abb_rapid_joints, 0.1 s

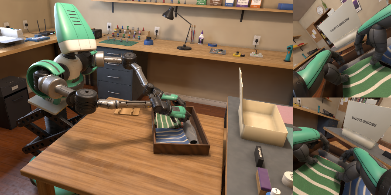R joints 103 24 -91 55 102 -26 7, 791 -43 798, 16 43 -89, 90 31 31, 42, tips 15 18 124, 23 75 126, 6 75 125, -10 41 66, -21 39 59. L joints 110 23 -107 80 19 -56 104, 773 48 799, 53 -6 -85, -84 -15 -51, 41, tips 15 -18 124, 24 -75 126, 6 -75 125, -10 -41 65, -21 -39 60. Torso joints 106. Base. Camera 842 -1147 1425, -20 89 -42, 97 24 4
T_ROB_R: MoveAbsJ [102.6,24.5,-91.3,55.4,102.0,-26.3,6.6], vmax, fine, tool0;
T_ROB_R: g_MoveTo 41.8;
T_ROB_R: Set_thumb [15.0,18.4,124.4];
T_ROB_R: Set_index [23.4,75.3,125.5];
T_ROB_R: Set_middle [6.4,75.1,125.2];
T_ROB_R: Set_ring [-9.6,40.5,66.2];
T_ROB_R: Set_little [-21.3,38.9,59.3];
T_ROB_L: MoveAbsJ [109.7,22.5,-107.0,79.9,19.3,-56.0,103.7], vmax, fine, tool0;
T_ROB_L: g_MoveTo 41.3;
T_ROB_L: Set_thumb [14.7,-18.5,124.3];
T_ROB_L: Set_index [23.9,-74.7,125.7];
T_ROB_L: Set_middle [6.0,-74.9,125.2];
T_ROB_L: Set_ring [-9.7,-40.8,65.4];
T_ROB_L: Set_little [-21.3,-39.2,59.8];
Set_torso [106.4];
Set_base [0.0,0.0,0.0];

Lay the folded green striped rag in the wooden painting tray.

T_ROB_R: MoveAbsJ [101.7,23.8,-89.4,53.6,103.4,-26.4,3.3], vmax, fine, tool0;
T_ROB_R: g_MoveTo 42.3;
T_ROB_R: Set_thumb [15.0,18.1,124.3];
T_ROB_R: Set_index [23.2,74.7,125.0];
T_ROB_R: Set_middle [6.4,75.5,125.2];
T_ROB_R: Set_ring [-9.7,40.4,65.5];
T_ROB_R: Set_little [-21.1,38.9,59.4];
T_ROB_L: MoveAbsJ [109.7,22.6,-106.7,79.0,19.5,-54.5,103.0], vmax, fine, tool0;
T_ROB_L: g_MoveTo 41.5;
T_ROB_L: Set_thumb [14.6,-18.1,124.3];
T_ROB_L: Set_index [23.9,-74.5,125.7];
T_ROB_L: Set_ring [-9.7,-40.3,65.8];
T_ROB_L: Set_little [-21.0,-39.3,59.4];
Set_base [0.0,0.2,0.0];
